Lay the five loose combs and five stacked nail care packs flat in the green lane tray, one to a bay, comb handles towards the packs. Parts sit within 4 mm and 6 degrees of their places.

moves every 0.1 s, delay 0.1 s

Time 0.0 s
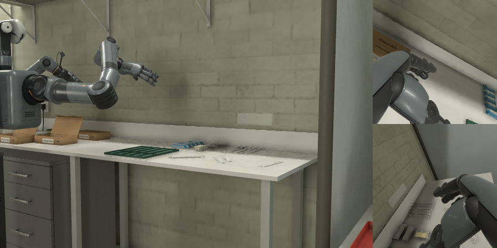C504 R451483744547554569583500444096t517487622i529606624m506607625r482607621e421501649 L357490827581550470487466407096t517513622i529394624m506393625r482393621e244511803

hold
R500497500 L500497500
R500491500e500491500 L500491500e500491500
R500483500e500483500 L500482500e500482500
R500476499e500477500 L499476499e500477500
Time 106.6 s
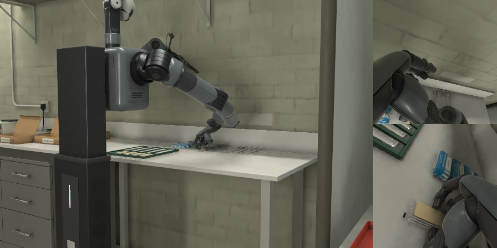C504 R522574779498600497430501571017t517522608i526568609m506544567r487540560e530507683 L507470786572550451465466413096t517513622i529394623m506393625r482393621e392491790

R496489499m500500497r500501498
R487485497
R475484495
R462485491500499500500m500501499r500501499
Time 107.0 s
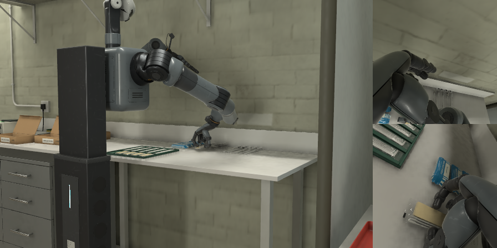C504 R518570778498600497430501571017t517523608i526569610m506544564r487542558e531506681 L507470786572550451465466413096t517513622i529394623m506393625r482393621e392491790

R451489488
R443492487
R440494486500499501500
R439495486
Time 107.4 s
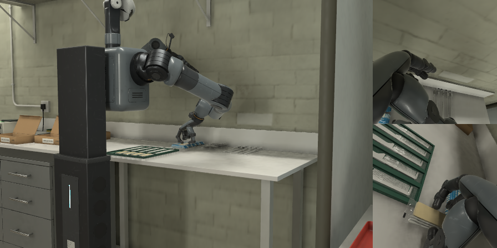C504 R496565773498600497429501570018t517523608i526569610m506545564r486543557e534504677 L507470786572550451464466413096t517513622i529394623m506393625r482393621e392491790

R439496486
R439497486
R439498486500499500500
R439499485
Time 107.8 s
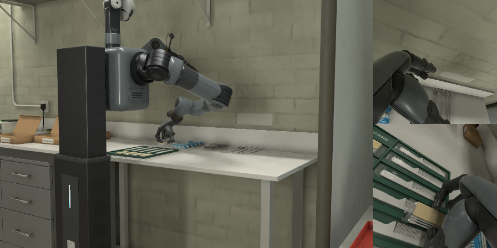C504 R470564767498600497429501570018t517523608i526569610m506545564r486543557e534503679 L507470786572550451465466413096t517513622i529394623m506393625r482393621e392491790

R439500485500499500500
R439502485500499501500
R439503485500498501500e471532512
R439504485e455561497
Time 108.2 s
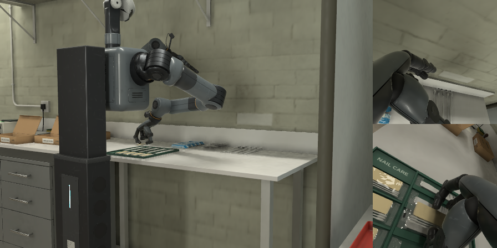C504 R444564760498600497427501569018t517523608i526569610m506545564r486543557e529504687 L507470786572550451465466413096t517513622i529394623m506393625r482393621e392491790

R443504486e445565489
R451504488e448549490
R460504490e458532493
R470505493e470520496
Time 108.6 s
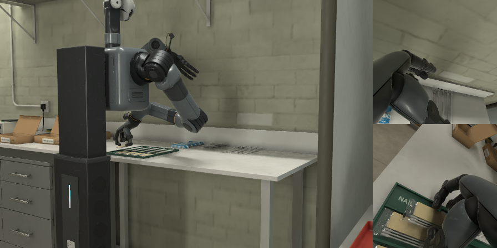C504 R421566755497600497427500568018t517523608i526569610m506545564r486543557e508528684 L507470786572550451464466413096t517513622i529394623m506393625r482393621e392491790

R481505496e481511497
R492503498e491505498
R498501499
hold
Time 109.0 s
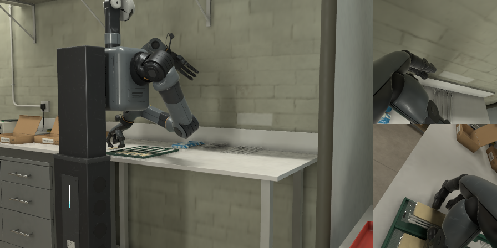C504 R414567754498600497427500568018t517523608i526569610m506545564r486543557e499534683 L507470786572550451465466413096t517513622i529394623m506393625r482393621e392491790

hold
R500504500
R500509501
R500511501
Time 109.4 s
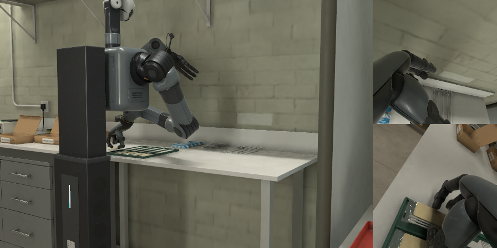C504 R414568754498600497427500568018t517523608i526569610m506545564r486543557e499534683 L507470786572550451465466413096t517513622i529394623m506393625r482393621e392491790

R500509500
R500505500
R500502500
hold
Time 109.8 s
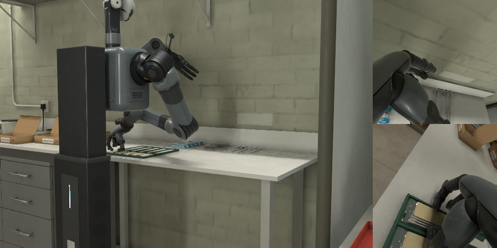C504 R414571754497600497427500568018t517523608i526569610m506545564r486543557e499535682 L507470786572550451465466413096t517513622i529394623m506393625r482393621e392491790

hold
Rt501504499i500495498
Rt500500499i500500501
Rt500499500i500501500
Rt500498500i500502500
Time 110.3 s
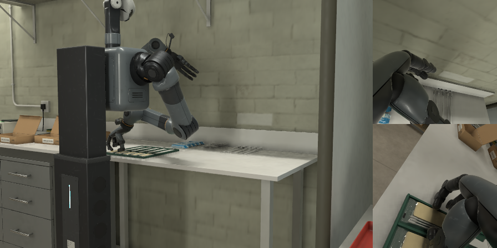C504 R414571754497600497427500568018t517522608i526568610m506545564r486543557e498535682 L507470786572550451465466413096t517513622i529394623m506393625r482393621e392491790

Rt500497500i500503500
Rt500496500i500504500
Rt500492501i501510500m500499504r500499504
Rt501493500i501510500m500499507r500498506
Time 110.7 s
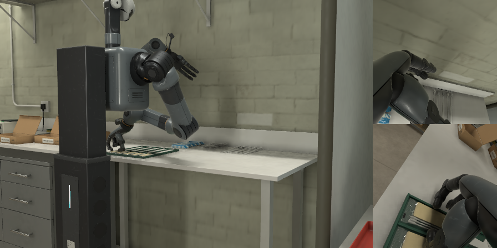C504 R414571754497600497427500568022t516519608i526571609m506545564r486543557e499535682 L507470786572550451465466413096t517513622i529394623m506393625r482393621e392491790

Rt501494500i501509500m500498507r500498507
Rt501496500i500502500m500500506r500499505
R501499499i500498500m500501505r500500504
R501495499
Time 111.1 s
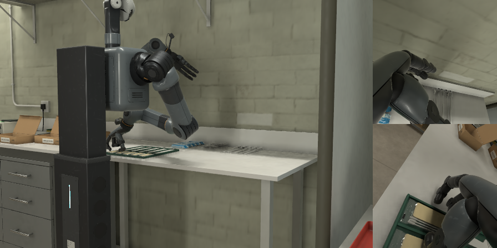C504 R414571754498600497427500568031t517514608i527580609m506543572r487540564e498535682 L507470786572550451465466413096t517513622i529394623m506393625r482393621e391491790

R501490500502499501500t500500499i500498500r500500502
R501488500506498503500t500503499i500499500m500500501
R504487498511498505500i500499500
R508486497515498506500e510509471
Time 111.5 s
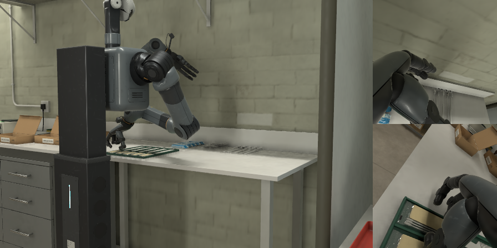C504 R414567754495600503426494567030t518514608i527577609m506544575r487540567e500534681 L507470786572550451465466413096t517513622i529394623m506393625r482393621e392491790

R511484496519497507500e505515458
R515483494521496508500e504514451
R519481494522495507500e515504456
R522480494523494506500
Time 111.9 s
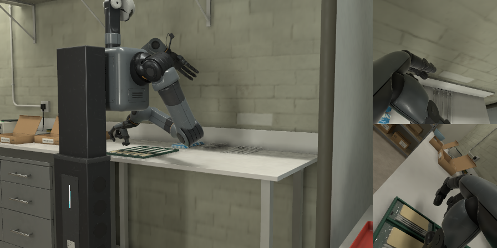C504 R419560753484594530425468558028t518516608i527577609m506544575r487540567e503539665 L507470786572550451464466413096t517513622i529394623m506393625r482393621e392491790

R529477493522492503500
R538472491520491498500e548468482
R544468490514491492500e550459490
R547467490506490486500
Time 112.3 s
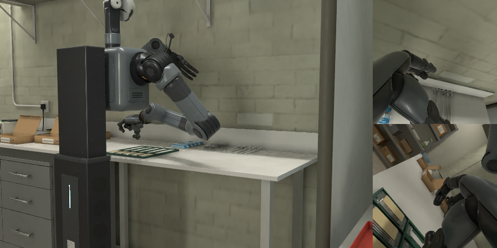C504 R433548750478581555419454536028t518516608i527577609m506544575r487540567e519532653 L507470786572550451464466413096t517513622i529394623m506393625r482393621e392491790

R548467490500490483500
R548468490496492482500
R544472490494493483500
R539477491495494487500
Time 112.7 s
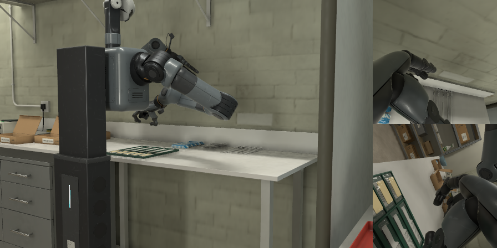C504 R453535745491584553406475525028t518516608i527577609m506544575r487540567e535513651 L507470786572550451465466413096t517513622i529394623m506393625r482393621e392491790

R532483493497495491500
R526488495499497494500
R517493497499498497500
hold
